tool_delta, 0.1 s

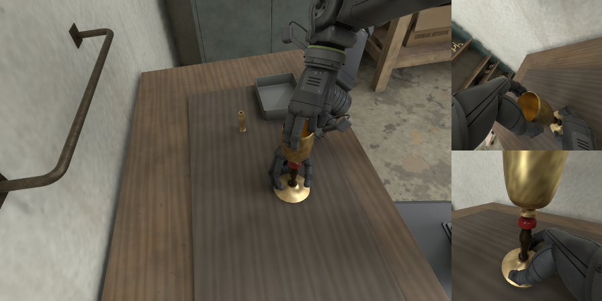R 93 547 382, 1 81 -59, -99 -9 -14, 49, tips 20 9 104, 20 68 105, 9 73 104, -8 35 51, -18 33 46. L 94 381 380, 0 100 0, 47 0 88, 56, tips 15 -6 105, 20 -74 105, 6 -75 105, -9 -35 48, -18 -35 43. Camera 1316, -8 74 67, 99 10 0

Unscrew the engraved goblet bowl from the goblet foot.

R494499507501499501485t493506500i500499500m497494500r500500500l500500501 L501500502499500551505t499503500i499497500m500499500r500500501l500500503
